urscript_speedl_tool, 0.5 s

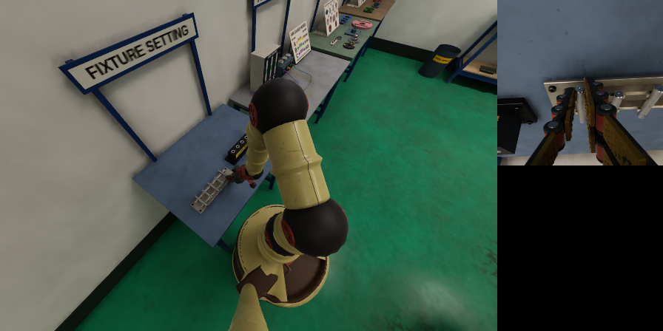R -103 849 447, -46 83 32, -58 -1 -81, 11. Camera 886, 0 85 53, 100 0 0

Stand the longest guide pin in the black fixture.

speedl(in_tool([-0.032, -0.010, -0.052, 0.02, -0.05, -0.38]), a=5)
rq_move(255)
